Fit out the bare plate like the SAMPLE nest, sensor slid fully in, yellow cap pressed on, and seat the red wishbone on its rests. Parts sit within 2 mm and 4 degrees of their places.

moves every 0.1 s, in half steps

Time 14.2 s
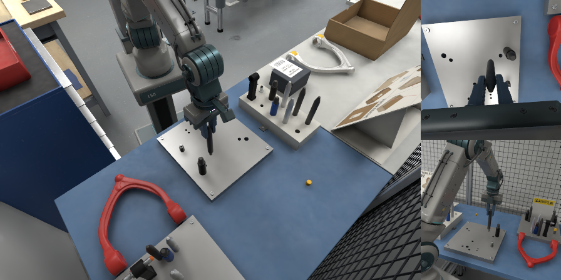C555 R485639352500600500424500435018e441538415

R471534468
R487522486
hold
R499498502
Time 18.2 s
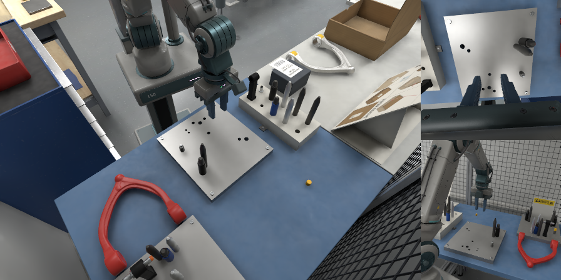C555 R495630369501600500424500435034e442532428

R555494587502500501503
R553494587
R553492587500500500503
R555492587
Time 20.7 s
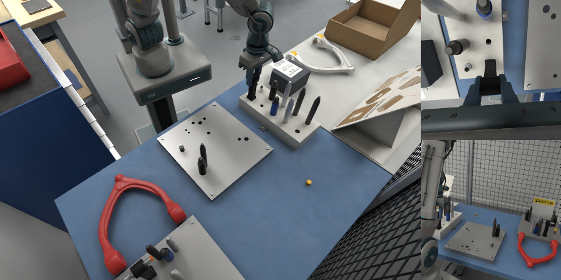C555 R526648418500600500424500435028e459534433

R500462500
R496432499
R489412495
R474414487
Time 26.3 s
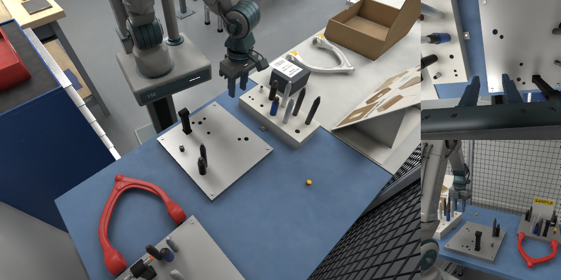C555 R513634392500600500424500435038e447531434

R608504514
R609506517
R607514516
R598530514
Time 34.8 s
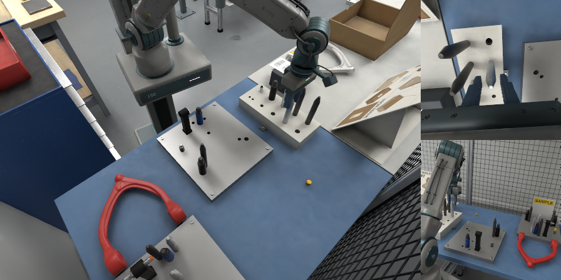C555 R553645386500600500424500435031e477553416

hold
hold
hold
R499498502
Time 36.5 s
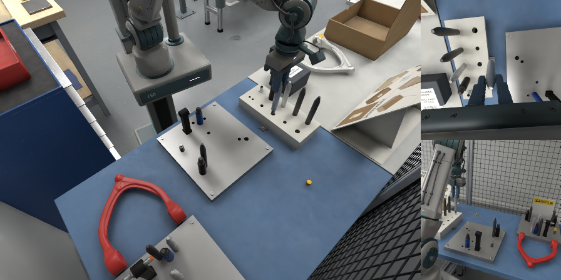C555 R537627385501600500423500436018e462540423

R404524495499498502500
R402524495
R400524494
R402524495
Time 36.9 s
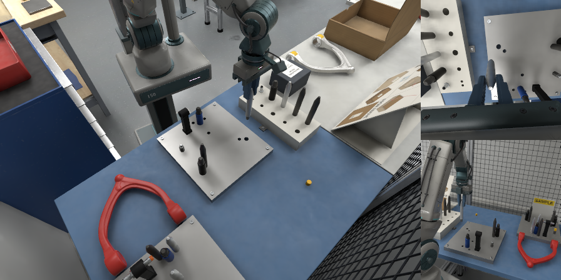C555 R519632384500600500424500435018e450534428

R402524495
R403524493
R403524493
R408524494
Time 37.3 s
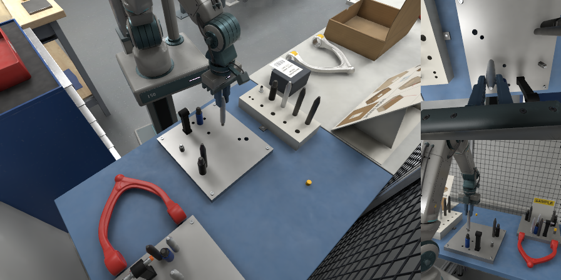C555 R495638383500600500424500435018e442530433

R431530496
R457534499
R482524499
hold
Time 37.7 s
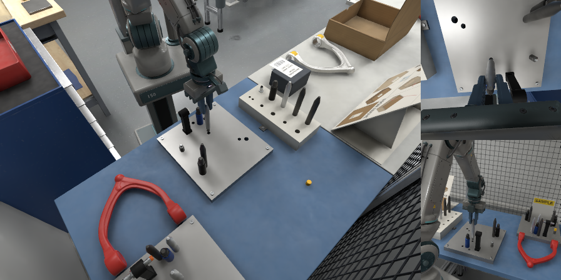C555 R484644382500600500424500435018e439530434

hold
R500498500
R500500500
R500502500
R502506499
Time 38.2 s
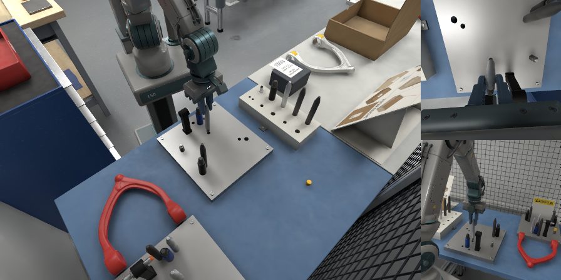C555 R484645382500600500424500435018e439530433

R502508499
R500508500
R499510502
R500510500
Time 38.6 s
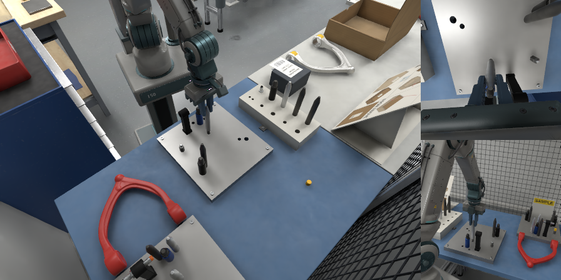C555 R484647382500600500424500435018e440530432

R500510500
R500508500
R500508500
R500508500
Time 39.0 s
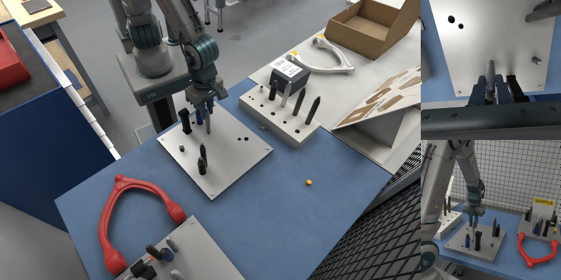C555 R484649382500600500424500435018e441531430

R500510500
R500510500
R500508500
R500508500
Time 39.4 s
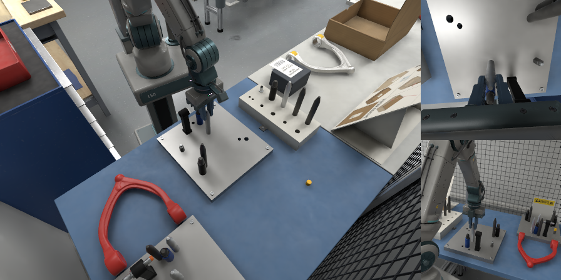C555 R485651382500600500424500435018e441532429

hold
hold
R500498500
hold
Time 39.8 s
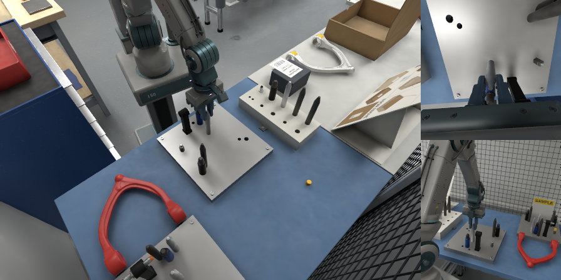C555 R485652382500600500424500435018e442532428

hold
hold
R500500500500500500513
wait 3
R500498500
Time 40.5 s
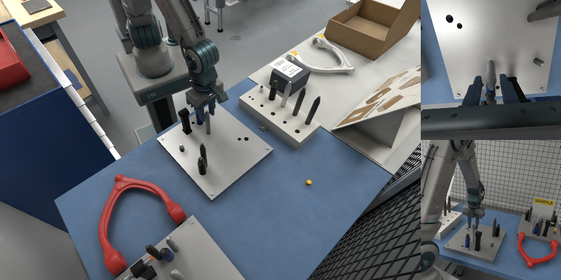C555 R485652382500600500424500435031e442532428

R500478500
R502450501
R517426505
R541418509
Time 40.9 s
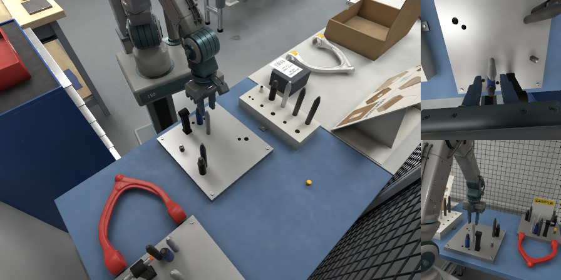C555 R486642382500600500424500435031e440530434

R569436512
R591462516
R601480517
R606486516
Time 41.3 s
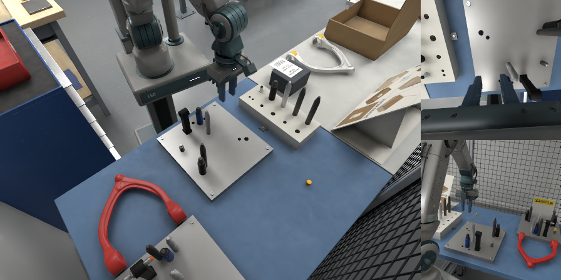C555 R504632385500600500424500435031e445530434

R606488516
R605488518
R605488518
R605488518
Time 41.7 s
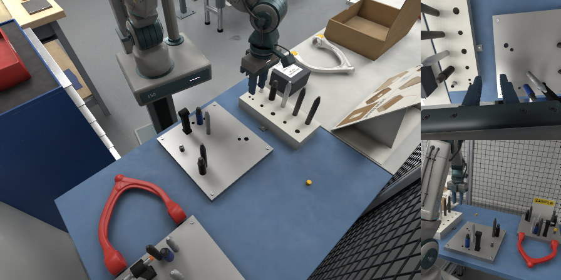C555 R527629389499600500424499435031e456536428

R604488515
R604488515
R603492517501500498500
R601502517
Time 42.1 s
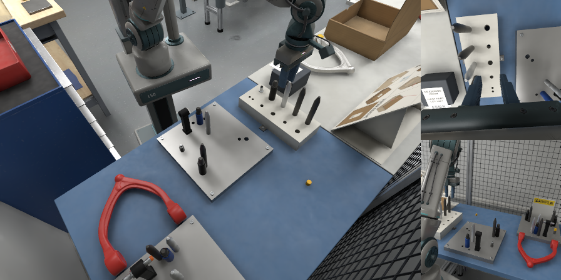C555 R550627392499600500424500435031e471545423

R583532514
R560568510
R531578502
R510570501e517526482
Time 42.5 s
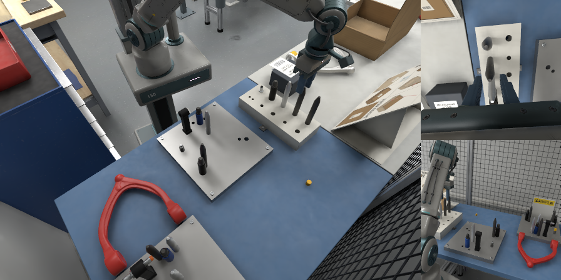C555 R563637395499600500424500435031e483555421

R500542500
R498516499
hold
hold
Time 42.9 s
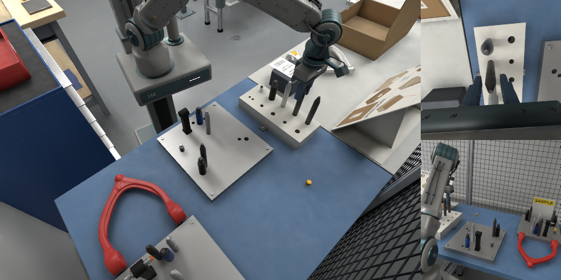C555 R563644395500600500424500435031e484557419

hold
hold
R500500500500500500469
hold
hold
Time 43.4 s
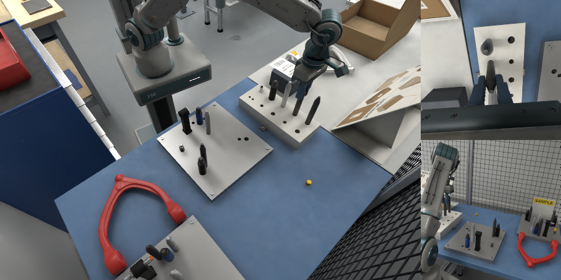C555 R563644395500600500424500435018e484557419

hold
R500488500
R498458499
R494424500
R485402500
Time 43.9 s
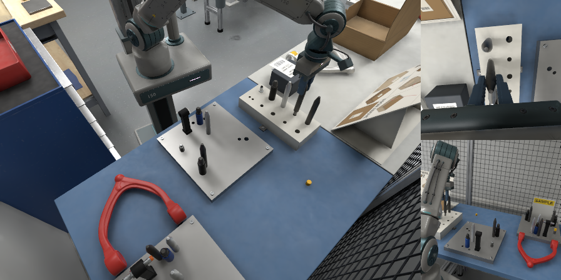C555 R563638394500600500424500435018e482554420

R467406501
R434430501
R404456501
R391474498
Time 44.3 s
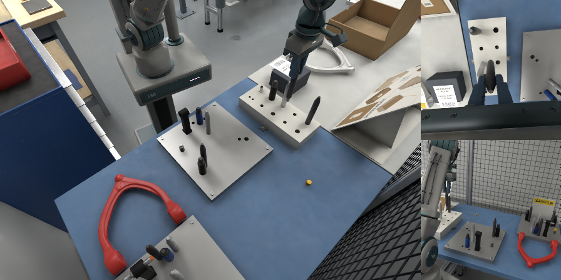C555 R550621395500600500424500435018e469543425

R390486500
R390492500
R388492501
R388490501
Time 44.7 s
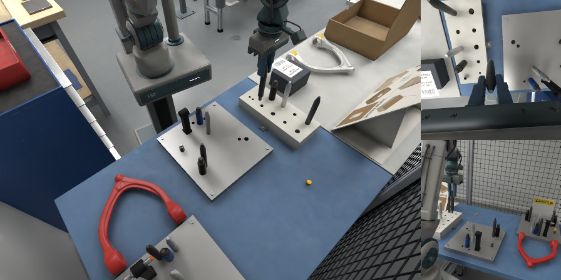C555 R526619394501600500424500435018e452532434

R388490499
R388490499
R388492499
R390490500
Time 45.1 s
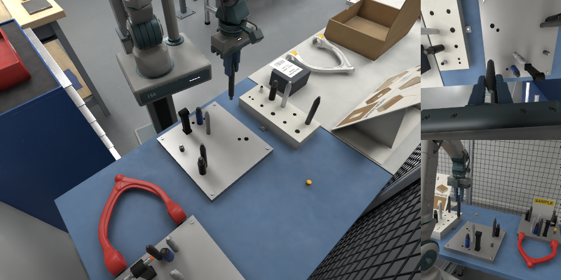C555 R502617395501600500424501435018e439526448

R390492500
R388494499
R395506499
R411536499
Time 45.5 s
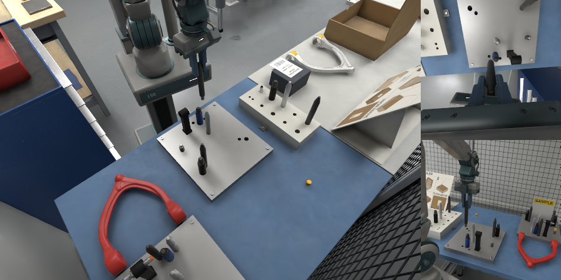C555 R481616395501600500424501435018e431524461

R436570498
R468594498
R490598499
R500584500
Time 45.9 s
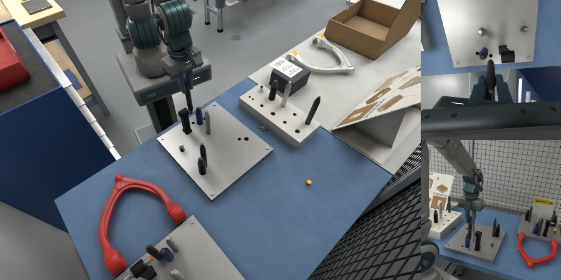C555 R469632394500600500424501435018e433525456

R500560500
R500528500
hold
hold
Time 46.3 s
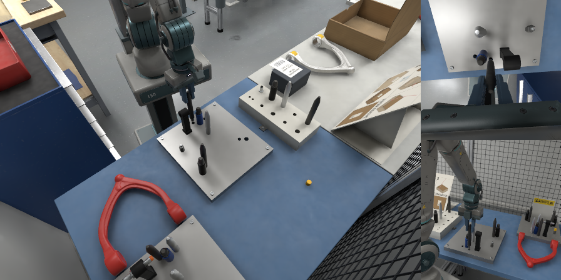C555 R469643394500600500424500435018e434526450

hold
R501500498
R501504498
R503506497
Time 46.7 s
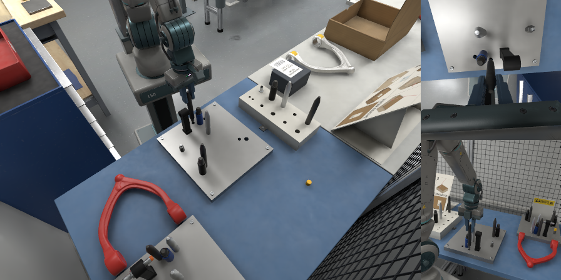C555 R470644394500600500424500435018e434526449

R502508499
R500508500
R498510499
R500510500
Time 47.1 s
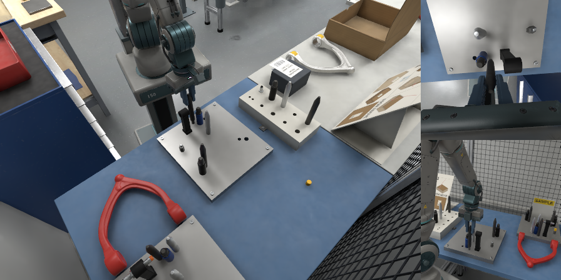C555 R470646394500600500424500435018e435526447

R500508500
R500508500
R500510500
R500510500
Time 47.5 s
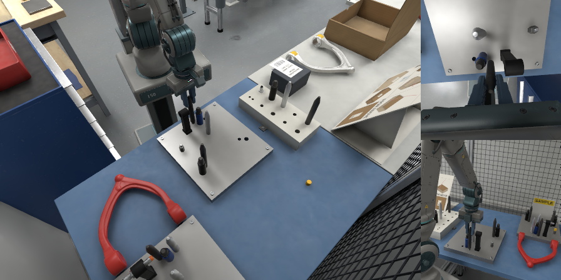C555 R470648394500600500424500435018e436526445

R500508500
R500508500
R500508500
R500508500
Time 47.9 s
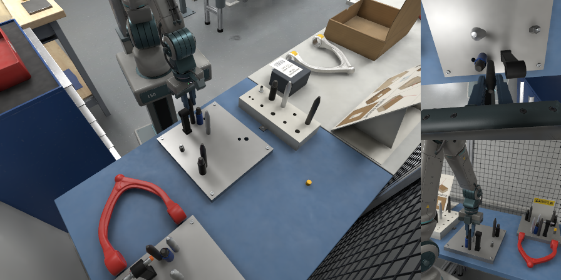C555 R470650394500600500424500435018e436527443

hold
hold
R500498500
hold
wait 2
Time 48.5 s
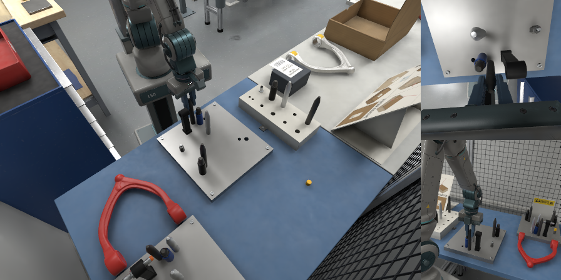C555 R470651394500600500424500435018e436527443

R500500500500500500513
hold
hold
hold
R500494500
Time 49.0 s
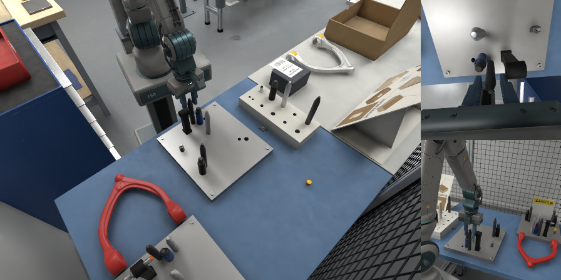C555 R470651394500600500424500435031e437527443

R500468500
R500440500
R505416503
R518408503
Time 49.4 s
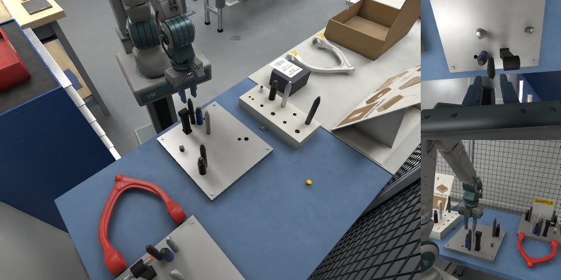C555 R470639394500600500424500435031e434525452

R548424507
R576448510
R596476513
R604494513
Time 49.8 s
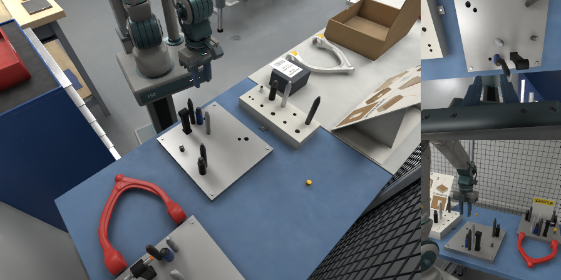C555 R485627396500600500424500435031e435525454

R604502513
R604504513
R604502515
R606502516
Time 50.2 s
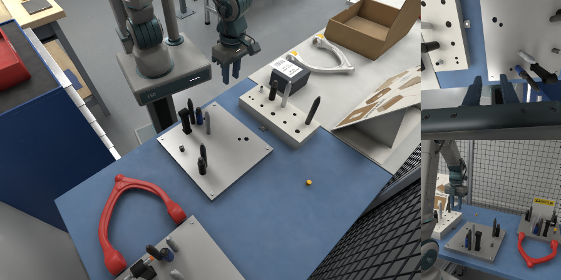C555 R507628399500600500424500435031e444528443

R604502513
R604502513
R604502513
R604502513
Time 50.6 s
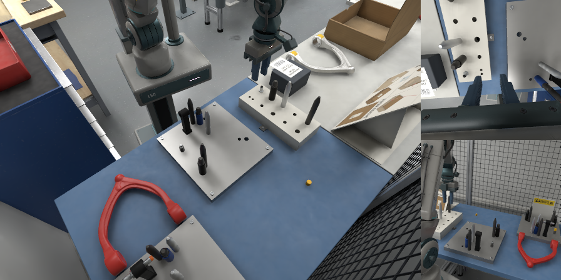C555 R527628401500600500424500435031e457534434

R602506513
R598518514
R580546511
R556570507
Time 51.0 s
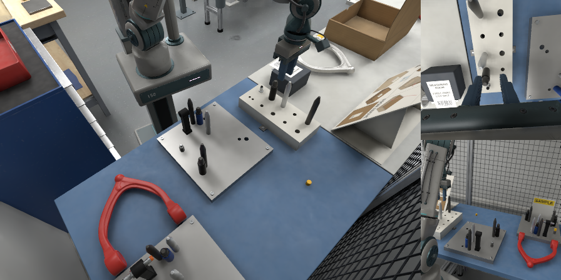C555 R549631404500600500424500435031e472543428

R529574501
R508560500
R498532499
hold
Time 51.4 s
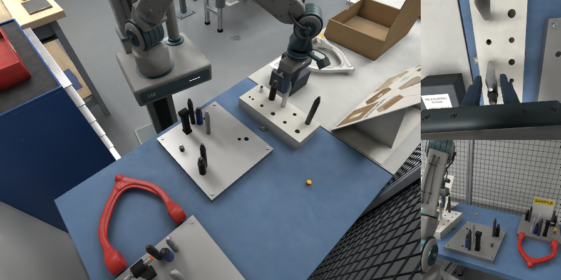C555 R555645405500600500424500435031e478548425

hold
hold
R499500502
R499500502500500500469
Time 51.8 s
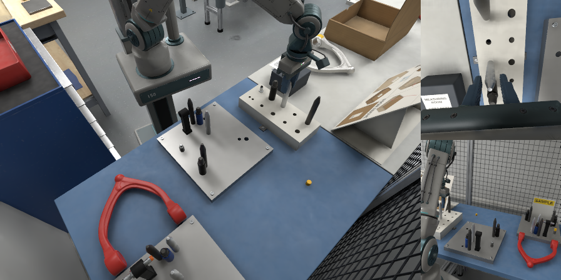C555 R554645405500600500424500435031e478548425

R499498502
hold
hold
R500494500
R500468500
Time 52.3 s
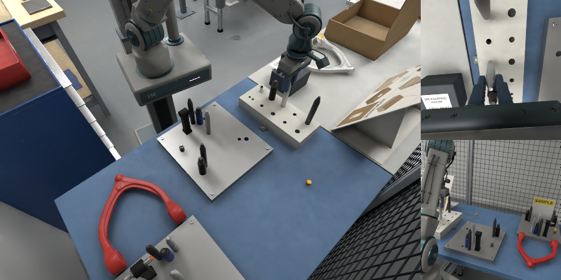C555 R554645405500600500424500435018e478548425

R498436499
R487412501
R473408499e457468513
R443438495
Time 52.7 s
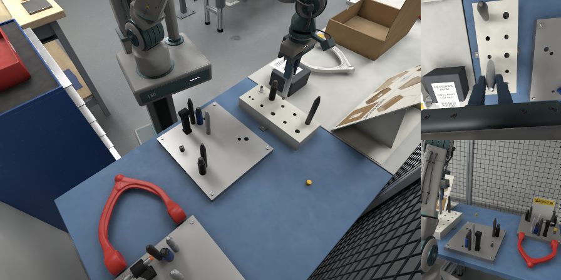C555 R552629405500600500424500435018e471542428

R411476491
R397504491
R396518493
R397524491
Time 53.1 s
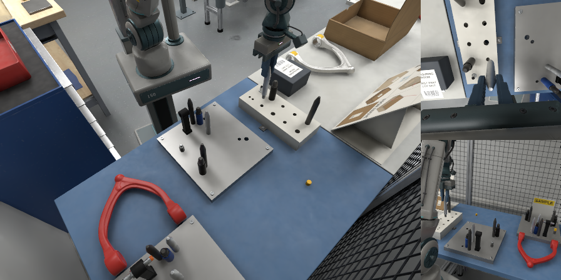C555 R532628403501600500424500435018e457534434

R397524491
R394524493
R394524493
R397524491
